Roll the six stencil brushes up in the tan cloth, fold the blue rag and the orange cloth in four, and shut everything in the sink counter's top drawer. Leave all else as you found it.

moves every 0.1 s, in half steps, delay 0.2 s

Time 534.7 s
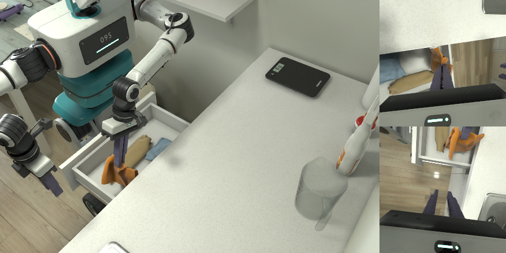C547 R391714386507600503579497439030e319666410 L431729418480593469444463426003e483657503

L500530497496502502500
L500530500494502500500
L503528500494502500500
L506528503494504500500
L510526507494504500500
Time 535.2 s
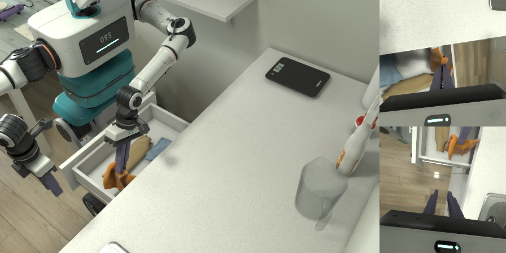C547 R391714386507600503579497439030e319665410 L431738418479591466444460428003e484661504

L513522509494502500500
L515518514496502499500
L518514516496502499500
L520512516496502499500
L522514518497502500500
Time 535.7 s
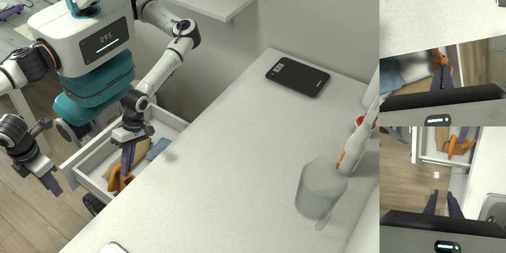C547 R391714386507600504579497439030e319665410 L434744420478590462442456431003e488665507

L519516518497502500500
L519516518497502500500
L516518518497500500500
L516518518497500500500
L516518518497498500500
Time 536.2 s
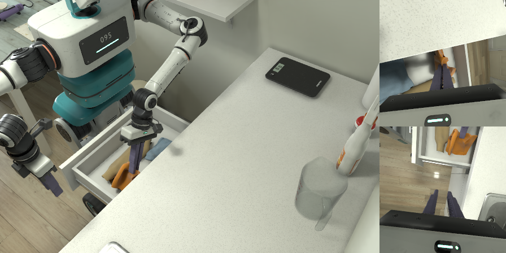C547 R391714386507600504579497439030e319665410 L440748425477588459441454434003e494666512

L516518518
L518520516499500501500
L518520516496500502500
L516520518
L515520516
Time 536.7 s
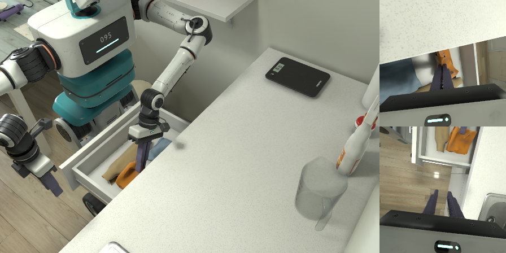C547 R391714386507600504579497439030e319665410 L444754430477587456442452434003e499668517

L515522516500500500500
L515522516497500500500
L515520516
L515520516
L512518514
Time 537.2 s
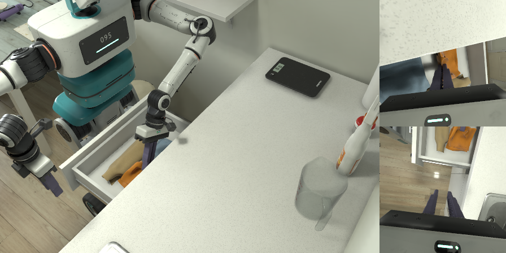C547 R391714386507600504579497439030e319665410 L449759435477586454442450436003e503671522

L507512510e501496501
L504506504e501494501
hold
hold
hold
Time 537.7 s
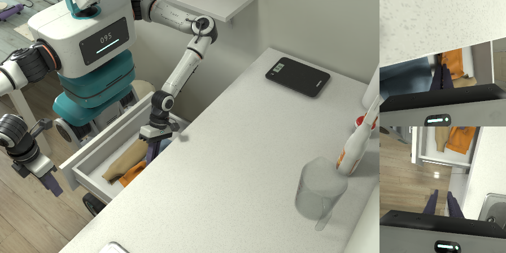C547 R391714386507600504579497439030e319666410 L451763437477586454442450435003e504672524

L505502507
L511502515500498500511
L512498514
L509496511500500500527
L509492511
L508486512
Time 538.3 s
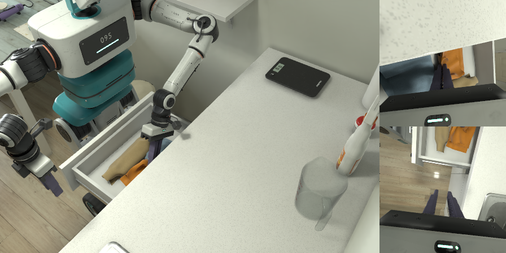C547 R391714386507600503579497439030e319666410 L453763440478586454443450435003e506672527

L511480515
L512474519
L512466525503500497500
L515456528507500495500
L512448528510498495500
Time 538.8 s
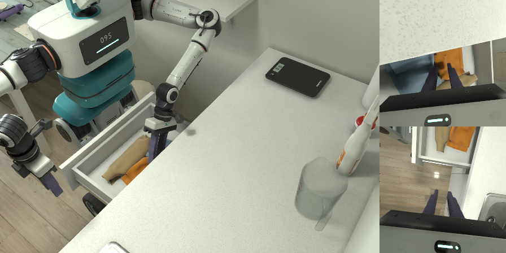C547 R391714386507600504579497439030e319666410 L455758444478586454442450435030e508669531

L509446525513494495500
L505466515
L500490506
hold
hold
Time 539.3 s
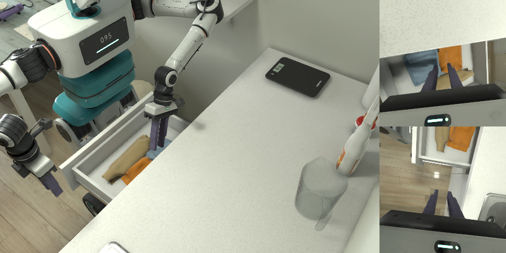C547 R391714386507600504579497439030e319666410 L458746450483590460442458430030e509658535

L503484503503500500500
L507466507507500498500
L512448511511498497500
L516436515513498495500e493452507
L520432516513498495500e492452509
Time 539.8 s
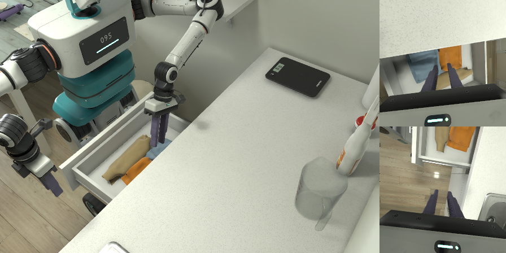C547 R391714386507600503579497439030e319666410 L459741452483592463442461428030e509656536

L523434516514498497503
L532440516515500495500
L540442515514500494506
L546444515514500494500
L549446515515502492508
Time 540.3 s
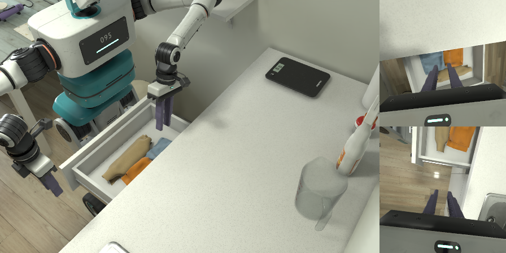C547 R391714386507600504579497439030e319666410 L467723456488596475442473423030e508645539

L552446515515502492500
L552450515512500492504
L556456516512500492500
L562462519514500494505e490480499
L564464519514500494500
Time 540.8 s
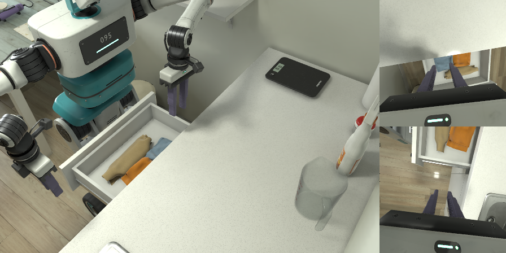C547 R391714386507600503579497439030e319666410 L481708460494599488440487421043e506638540

L563468517513500495500
L552476515510500495500
L537484510507500495500
L520492505
L506498503501500499500
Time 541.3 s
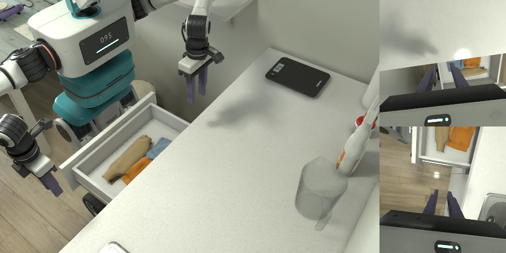C547 R391714386507600503579497439030e319666410 L497699465498600499439498420048e504635541

hold
hold
B499500500
B491500500
B478500500
B464500500
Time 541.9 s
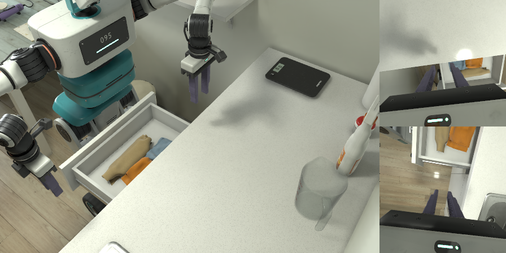C547 R391714386507600504579497439030e319666410 L498699466499600500439499420048e504635541

B452500500
B445500500
B444500501
B447500501
B455500500
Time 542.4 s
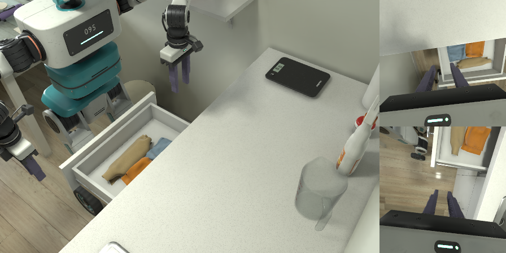C547 R373714402507600504579497439030e303666423 L479699481499600500439499420048e488635554

B466500500
L503502497 B481500500
hold
hold
hold
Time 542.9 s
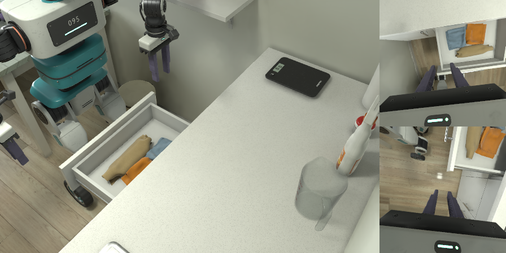C547 R358714414507600503579496439030e286666437 L464698494500600499439499420048e471635568

hold
hold
hold
hold
R510504512
R521510528
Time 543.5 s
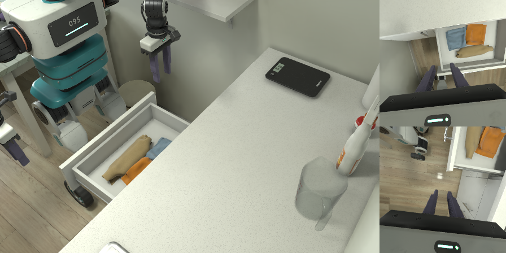C547 R359714414507600504579497439030e286666437 L465699493499600500439499420048e471635568

R534514543497500500500
R543518551496500502497
R546520553
R546520556499500499500
R546520556499500499500
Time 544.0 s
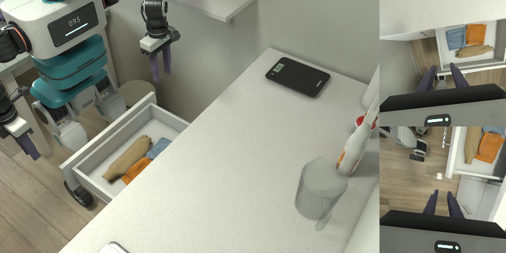C547 R366717422506600501579496439030e289665435 L465699493499600500439499420048e471635568

R545518555497500500500
R545520555
R543520556499500499500e549488483
R542520558497500497500e548486484
R540520559496500496500e552492485
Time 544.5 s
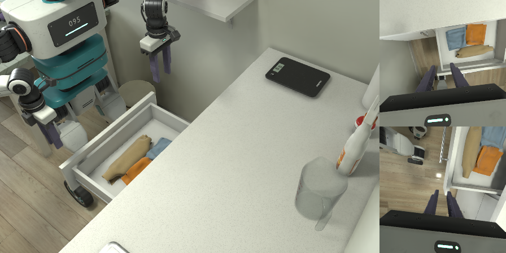C547 R378722438505600499579495439027e301663430 L465699493499600500439499420048e471635568

R536520561496500496500e553494487
R536520561497500494500e556494489
R535520562497500494500
R535522562497500494500
R535522562495500493500
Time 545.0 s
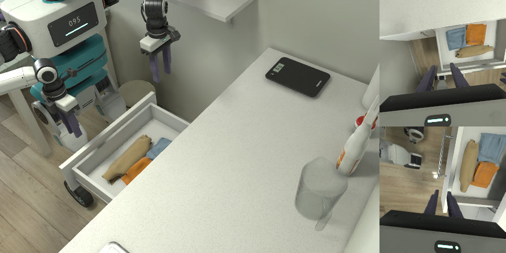C547 R389728454508600495579490439027e316660426 L465699493499600500440499420048e471635568

R533522561495500493500
R532526560494500495500
R529532557494500495500
R525540553495500493500e574512511
R522548547497500492500
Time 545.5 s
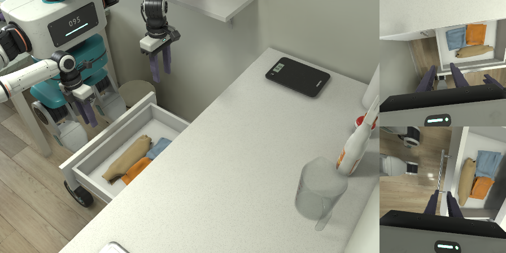C547 R399735472513599489578483440027e338661425 L465698493499600500439499420048e471635568

R521554539498500493500
R518556528498500496500
R513548512
R509536503499498499500
R504520501
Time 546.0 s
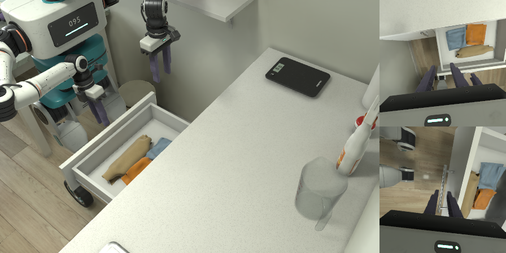C547 R405748484518597486577477440027e356668429 L465699493499600500439499420048e471635568

hold
R500500500501500499500
hold
hold
R501504499
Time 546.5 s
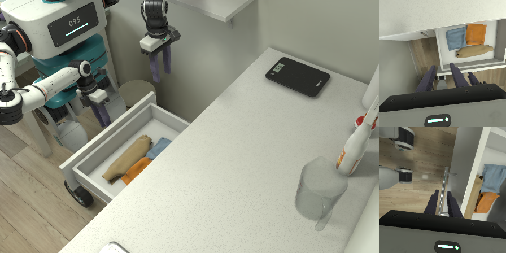C547 R406753484519597485577476441027e358671430 L465699493499600500439499420048e471635568

R503512497
R504520496
R504524496
R506526497
R506526497
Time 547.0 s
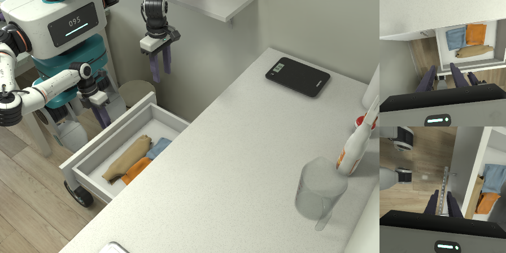C547 R407756483519597486577476441027e357673430 L465699493499600500439499420048e471635568

R506520497
R503514497
R501508499
hold
hold
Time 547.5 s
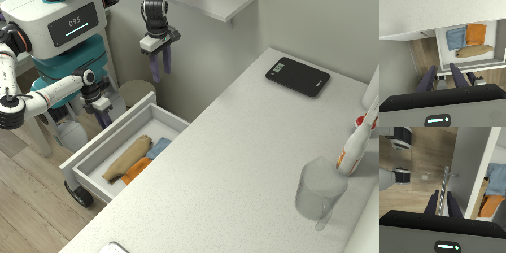C547 R408762483519597486577476441027e358676430 L465699493499600500439499420048e471635568

hold
R500500500500500500473
hold
hold
hold
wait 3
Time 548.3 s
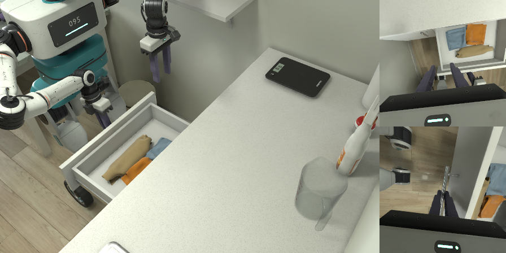C547 R408762483519597486577476441011e358677430 L465699493499600500439499420048e471635568

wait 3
R501498499
hold
hold
R510498493497500497500
R519498485496500496500e504492501
R530498476494500492500e504488501
R537498472493500490500e503494500
R537498472491500489500
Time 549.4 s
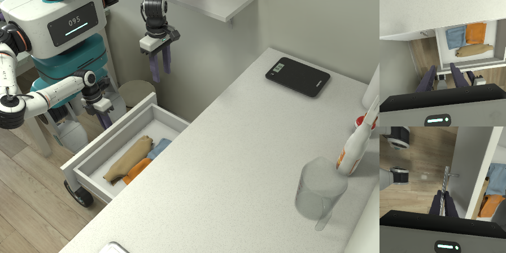C547 R410762481520597484577474441012e358676430 L465698493499600500439499420048e471634568

R538498470491500489500
R539498470491500489500
R538498470491500489500
R537498472491500489500
R536500473491500489500
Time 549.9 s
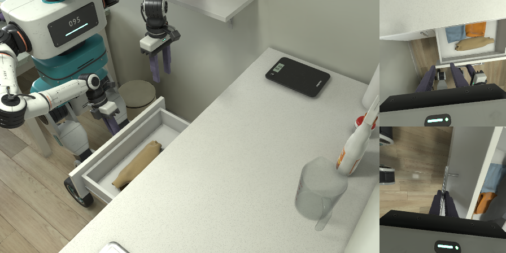C547 R420762474529593478574463443012e359676430 L465698493499600500439499420048e471635568

R537500472492500488500
R537500472492500488500
R537500472491500489500
R536498473491500489500
R536498473493500490500e506500503
